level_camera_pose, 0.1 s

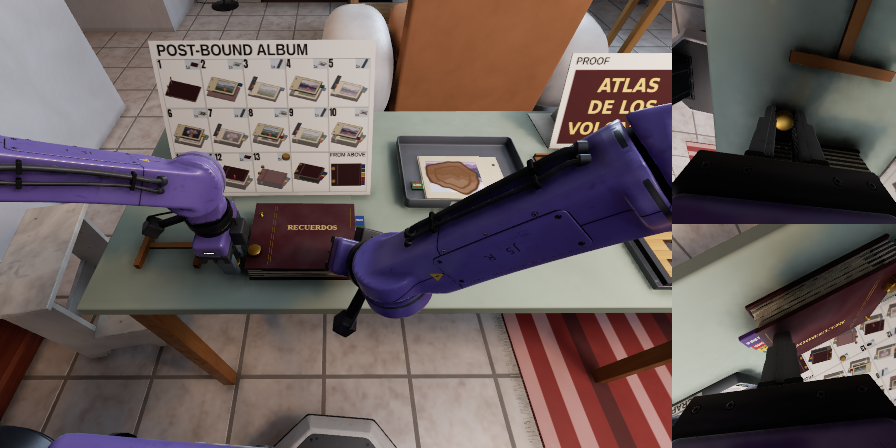R 17 482 298, -22 76 61, -95 -32 5, 0. L -192 531 309, 0 100 0, 0 0 100, 23. Base. Head 4 53. Camera 545, 0 80 60, 100 0 0
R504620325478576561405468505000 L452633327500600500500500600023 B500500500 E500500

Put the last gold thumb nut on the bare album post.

R504621325478577560405468505000 L452626327501600500500500600013
